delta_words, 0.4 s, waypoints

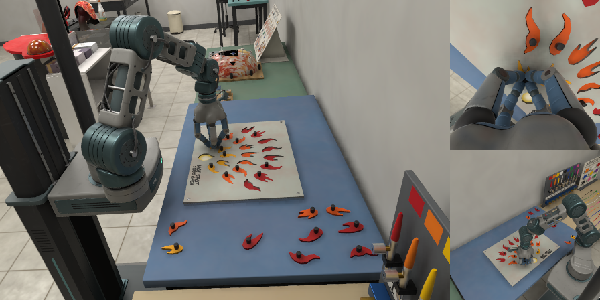R -96 610 1023, -1 100 0, 17 0 -98, 7, tips 0 -13 157, 13 0 157, 0 13 158, -12 0 157. Base. Camera 642, -5 53 85, 100 9 0

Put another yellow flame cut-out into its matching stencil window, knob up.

R right 0 open 17t500489499i511500499m500511499r489500499 B500500500
